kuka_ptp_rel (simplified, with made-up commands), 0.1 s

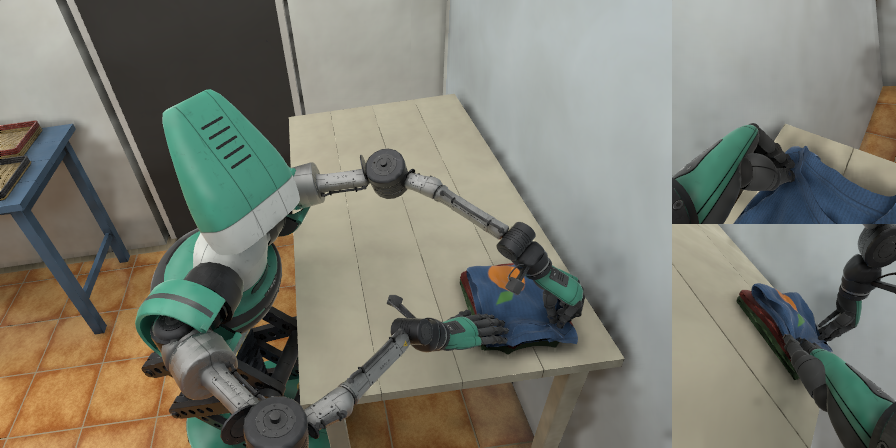R joints 111 35 -103 103 61 -39 40, 589 22 804, 15 10 -98, 70 69 18, 30, tips 56 104 74, 27 144 97, 4 153 101, -17 145 97, -40 123 85. L joints 120 17 -117 51 96 -43 29, 785 111 851, 7 -1 -100, -98 16 -7, 0, tips 15 -37 126, 22 -51 126, 4 -50 126, -13 -47 122, -28 -49 110. Torso joints 128. Base. Camera 606 -648 1751, -29 71 -65, 95 29 -11

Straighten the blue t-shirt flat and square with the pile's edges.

R: GRIP(28.6)
L: SET_thumb({thumb_x -1.0, thumb_y 6.3, thumb_z 2.3})
L: SET_index({index_x 0.5, index_y -5.3, index_z 1.8})
L: SET_middle({middle_x 0.4, middle_y -5.0, middle_z 1.6})
L: SET_ring({ring_x 0.0, ring_y -3.6, ring_z 0.4})
L: SET_little({little_x -1.1, little_y -4.0, little_z 0.0})
